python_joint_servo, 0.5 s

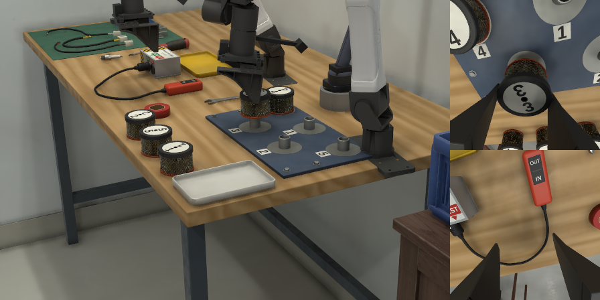R joints 0 24 73 81 89 -2, 400 -296 127, 1 2 -100, -4 100 2, 75. L joints 47 6 105 62 93 29, 247 79 88, 12 -5 -99, 31 95 -1, 69. Camera 787 1589 626, -27 -88 -39, -95 31 -3
right.servo_j([0.005, 0.427, 1.279, 1.421, 1.552, -0.030])
right.gripper.move(0.075)
left.servo_j([0.827, 0.108, 1.827, 1.090, 1.625, 0.506])
left.gripper.move(0.069)

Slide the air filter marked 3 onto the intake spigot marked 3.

left.servo_j([0.827, 0.107, 1.840, 1.068, 1.626, 0.506])
left.gripper.move(0.065)
